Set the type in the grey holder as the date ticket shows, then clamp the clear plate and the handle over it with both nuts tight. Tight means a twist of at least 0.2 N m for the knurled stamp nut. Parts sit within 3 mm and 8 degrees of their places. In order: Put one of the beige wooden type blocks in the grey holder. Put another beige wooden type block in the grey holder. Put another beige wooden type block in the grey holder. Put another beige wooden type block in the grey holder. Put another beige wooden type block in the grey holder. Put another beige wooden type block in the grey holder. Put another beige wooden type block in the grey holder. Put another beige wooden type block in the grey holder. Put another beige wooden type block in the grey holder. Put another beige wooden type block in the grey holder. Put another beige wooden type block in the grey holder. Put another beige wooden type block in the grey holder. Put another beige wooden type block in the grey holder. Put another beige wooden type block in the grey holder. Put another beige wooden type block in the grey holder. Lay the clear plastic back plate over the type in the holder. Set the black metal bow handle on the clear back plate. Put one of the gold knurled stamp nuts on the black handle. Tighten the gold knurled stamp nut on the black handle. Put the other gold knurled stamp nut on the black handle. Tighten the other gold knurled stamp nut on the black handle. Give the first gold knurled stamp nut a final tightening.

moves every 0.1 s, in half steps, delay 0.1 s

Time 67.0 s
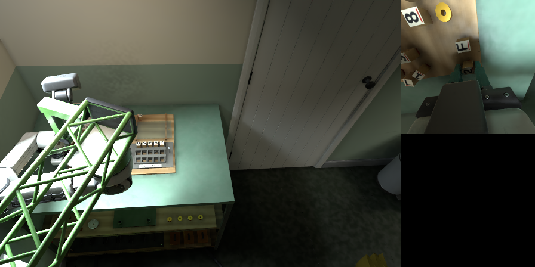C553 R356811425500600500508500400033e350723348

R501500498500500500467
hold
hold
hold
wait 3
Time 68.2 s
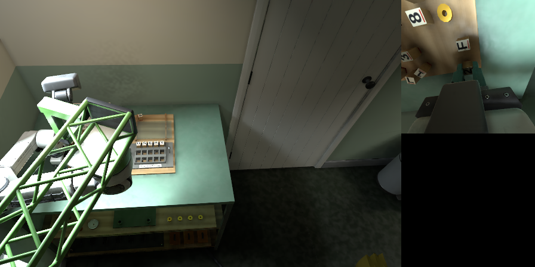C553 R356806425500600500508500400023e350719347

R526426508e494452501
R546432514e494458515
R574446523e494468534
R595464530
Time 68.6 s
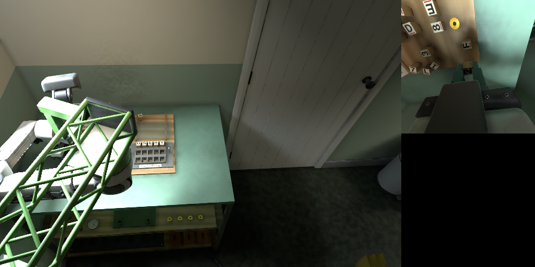C553 R363791427500600500508500400023e349711350

R609480535
R614490536
R615496537
R615498537e507508601
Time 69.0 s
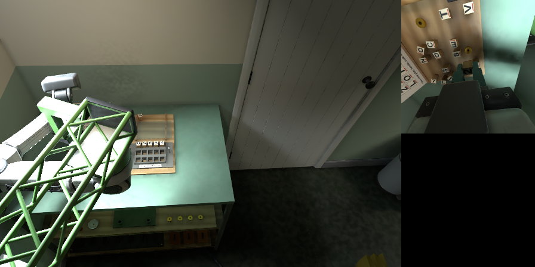C553 R387787435500600500508500400023e348712367

R617498538
R615498537
R615498537
R614502536e542538610
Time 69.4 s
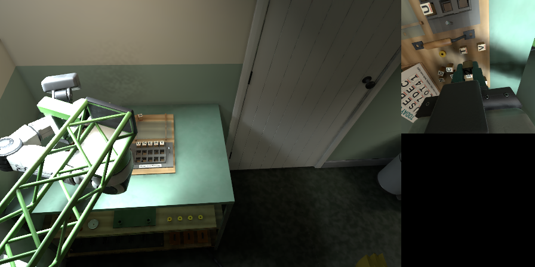C553 R408787442500600500508500400023e351714385

R609512535e550558601
R598522530
R574536523
R548546515
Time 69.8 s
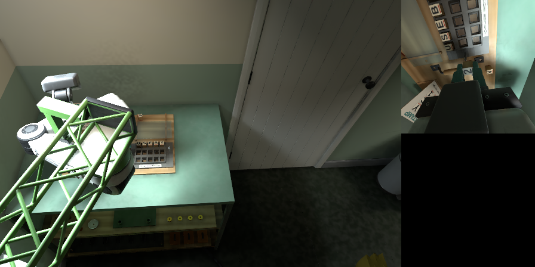C553 R433791450500600500508500400023e363725410

R523542508
R508532503
R500518500
hold
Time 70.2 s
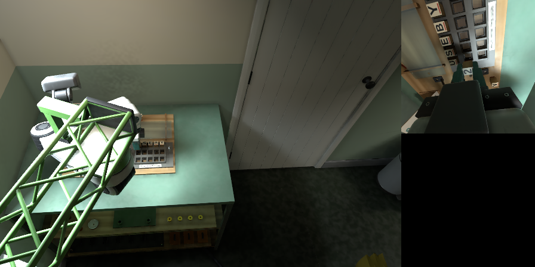C553 R438799451500600500508500400023e366730412

hold
hold
hold
R501510498
R501522498
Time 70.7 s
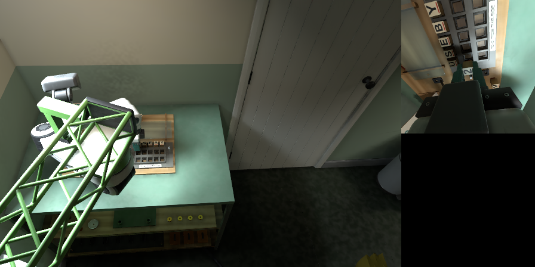C553 R438800451500600500508500400023e366731412

R500532500
R500532500
R500528500
R500524500
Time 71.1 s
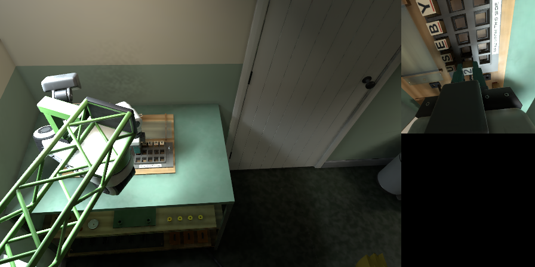C553 R438807451500600500508500400023e367734412

R500520500
R500516500500500500510
hold
hold
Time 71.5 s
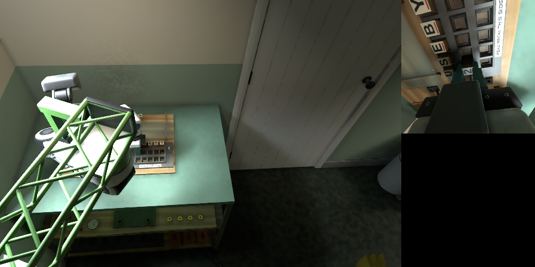C553 R438810451500600500508500400023e367736411

R498500499
hold
hold
hold
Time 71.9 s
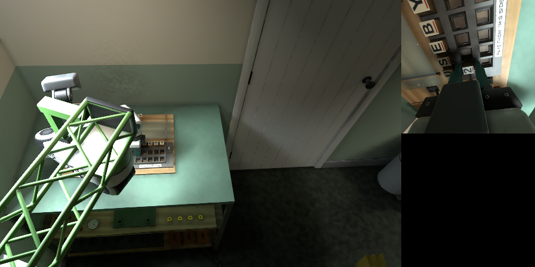C553 R438810451500600500508500400033e367736411

hold
R500486500
R500470500
R494452501500498500500
R488440504500494500500
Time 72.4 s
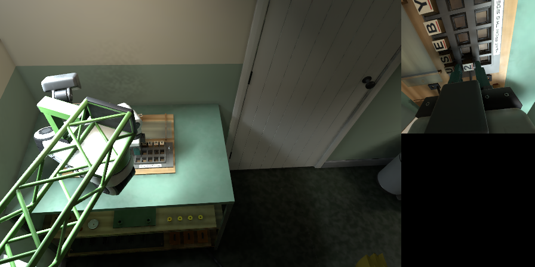C553 R438804451500600500509500400033e366733411

R467440509500486500500e478462485
R446448512500478500500e470460470
R419464520500468500500
R401480525500460500500
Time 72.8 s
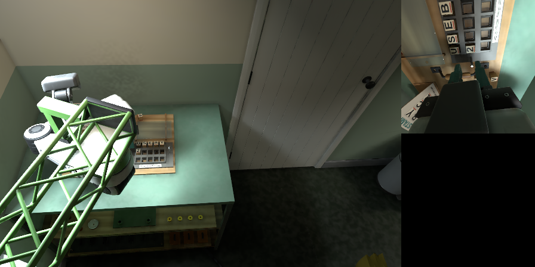C553 R426794454500600500524500403033e361726405

R391494530500456500500
R389502529500456500500
R386506529500454500500e481498453
R386508529502454501500e485496461
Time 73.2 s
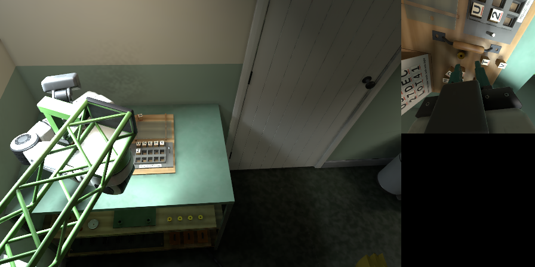C553 R406793460500600500551500414033e356726396

R386508529502454501500e488496468
R387506528500454500500
R387506528500454500500
R389508529502456501500
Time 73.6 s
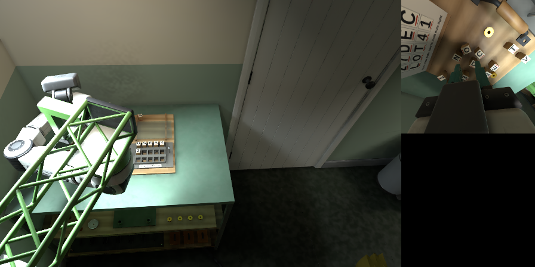C553 R381795466501600500577499436033e354725389

R394512528501460503500
R404516524501466503500e504502512
R424524519502478501500e504502515
R448528513502490501500e507512512
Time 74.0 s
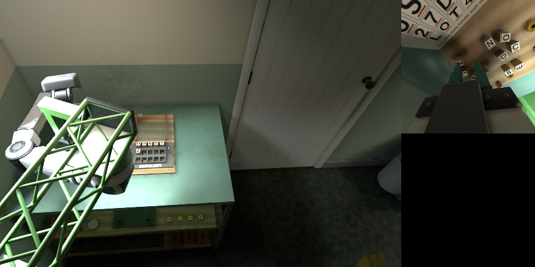C553 R358799472500600500592500461033e354727390

R474528509e507512512
R492526504e506514506
hold
R500504500
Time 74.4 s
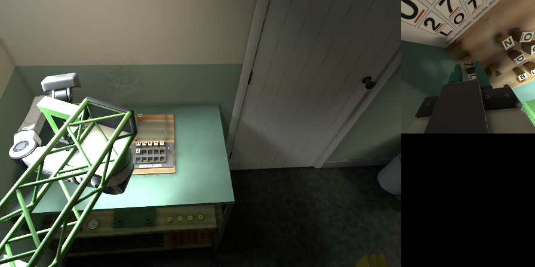C553 R354804473500600500593500462033e356730391

R500500500500500500500
hold
hold
hold
R501512498
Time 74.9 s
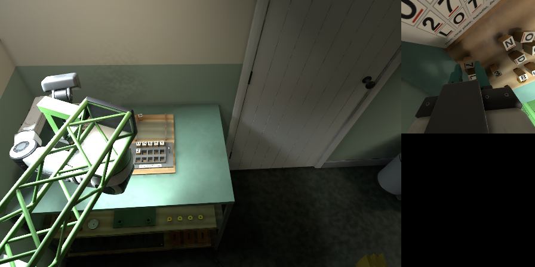C553 R354804473500600500593500462033e356730391

R501524498
R503532499
R503528499
R500516500
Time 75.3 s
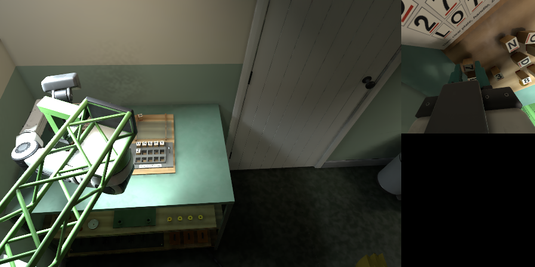C553 R355809473500600500593500462033e357733392

hold
hold
R501500498500502500467
hold
